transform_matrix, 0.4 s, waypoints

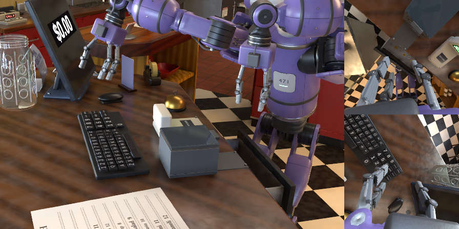R 597 -517 310, 35 -21 -91, 3 -97 23, 85. L 553 25 314, -1 -2 -100, 14 -99 1, 58. Camera 1717 386 759, -81 -43 -39, -49 87 5
right matrix: 0.936 0.029 0.352 0.597 0.108 -0.972 -0.208 -0.517 0.336 0.232 -0.913 0.310; gripper: 0.085
left matrix: 0.991 0.137 -0.012 0.553 0.136 -0.991 -0.016 0.025 -0.015 0.014 -1.000 0.314; gripper: 0.058

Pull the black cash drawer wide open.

right matrix: 0.936 0.029 0.352 0.597 0.109 -0.972 -0.208 -0.517 0.336 0.233 -0.913 0.310
left matrix: 0.838 0.532 -0.121 0.486 0.520 -0.846 -0.117 0.051 -0.164 0.035 -0.986 0.199
